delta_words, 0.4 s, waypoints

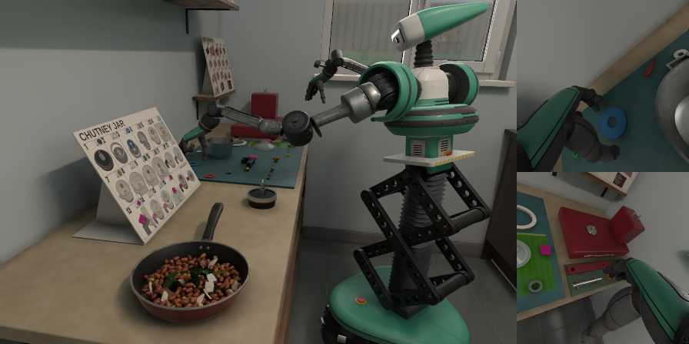R 282 208 1752, 0 100 0, -56 0 83, 96, tips 15 -12 123, 21 106 124, 4 106 125, -13 107 122, -28 104 102. L -246 402 1369, 1 100 -1, 98 -1 -20, 69, tips 15 -5 124, 24 -89 125, 6 -89 125, -9 -40 66, -21 -39 60. Base. Camera 1244, 1 32 95, 100 -3 0

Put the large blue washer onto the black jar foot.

R right 0 L left 5 down 2 away 3 ccw 2 open 1t500500500i500501500m500500500r500500500l500500500
